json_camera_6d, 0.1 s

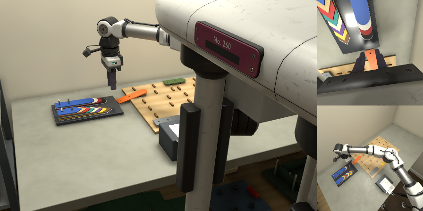R -179 -80 1350, 0 89 45, -38 -42 83, 30. Base. Camera 620, 1 -89 -45
{"arm": {"position": [-0.179, -0.080, 1.350], "rotation": [-0.927, 0.165, -0.337, -0.375, -0.418, 0.827], "gripper": 0.030}, "base": [0.000, 0.000, 0.000]}

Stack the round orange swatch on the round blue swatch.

{"arm": {"position": [-0.174, -0.081, 1.351], "rotation": [-0.924, 0.169, -0.344, -0.383, -0.416, 0.824], "gripper": 0.050}, "base": [0.000, 0.000, 0.000]}
